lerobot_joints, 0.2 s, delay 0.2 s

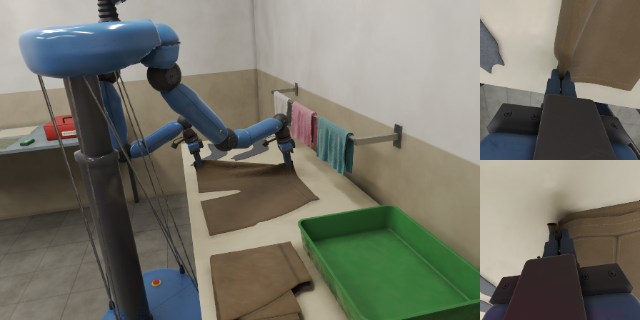R joints 5 32 65 0 -85 30, 668 -272 57, 20 -2 -98, -57 -82 -10, 8. L joints -27 -6 121 -2 -104 -8, 388 63 76, 18 -6 -98, -57 -82 -5, 7. Torso joints 677. Base. Camera -590 -1251 702, 65 67 -36, 70 -71 -7
{"right_j1.pos": 5.4, "right_j2.pos": 32.4, "right_j3.pos": 64.6, "right_j4.pos": 0.0, "right_j5.pos": -85.2, "right_j6.pos": 29.8, "right_grip.pos": 9, "left_j1.pos": -27.5, "left_j2.pos": -6.3, "left_j3.pos": 120.9, "left_j4.pos": -1.7, "left_j5.pos": -103.6, "left_j6.pos": -8.3, "left_grip.pos": 7, "t1.pos": 676.9, "forward.pos": 0.0, "left.pos": 0.0, "turn_left.pos": 0.0}

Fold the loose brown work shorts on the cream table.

{"right_j1.pos": 8.7, "right_j2.pos": 26.2, "right_j3.pos": 78.7, "right_j4.pos": 2.6, "right_j5.pos": -87.5, "right_j6.pos": 26.9, "right_grip.pos": 5, "left_j1.pos": -33.3, "left_j2.pos": -9.0, "left_j3.pos": 130.4, "left_j4.pos": -4.6, "left_j5.pos": -103.8, "left_j6.pos": -3.7, "left_grip.pos": 8, "t1.pos": 676.9, "forward.pos": 0.0, "left.pos": 0.0, "turn_left.pos": 0.0}
